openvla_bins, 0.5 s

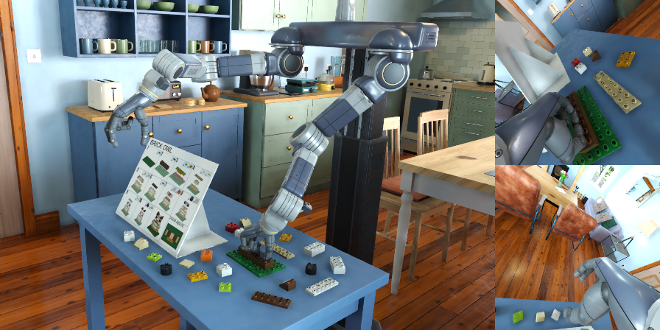R -328 -65 1249, -3 96 28, -96 5 -29, 60, tips 15 10 124, 24 84 125, 6 84 125, -10 40 67, -21 39 60. L 33 268 1296, -4 96 29, 60 25 -76, 0, tips 19 -36 104, 20 -53 104, 6 -43 70, -10 -40 62, -21 -39 56. Base. Camera 641, 3 -96 -28

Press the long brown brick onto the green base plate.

127 129 128 128 128 128 159 128 128 128 128 128 128 128 128 128 128 128 128 128 128 128 124 116 124 129 128 131 0 128 127 127 128 129 127 128 128 125 128 128 125 128 127 126 128 128 128
